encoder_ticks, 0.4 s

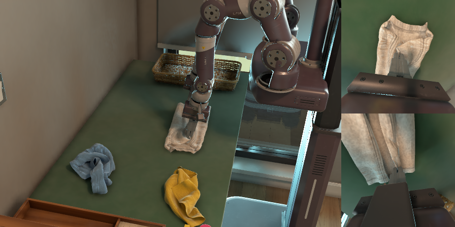R joints -18 20 85 61 -60 3 -17, 392 -93 811, 21 2 -98, 97 7 21, 2. L joints -12 24 68 89 11 -12 -84, 344 136 820, 18 0 -98, 98 9 18, 3. Torso joints 786. Base. Camera 117 1473 1744, 19 -83 -53, -97 -24 2
1843,2277,3014,2744,1369,2087,1858,2,1907,2326,2823,3064,2174,1911,1097,3,786,0,0,2048

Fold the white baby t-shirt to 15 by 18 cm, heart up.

1843,2276,3013,2746,1370,2087,1857,18,1908,2327,2822,3063,2173,1912,1097,18,786,0,0,2048
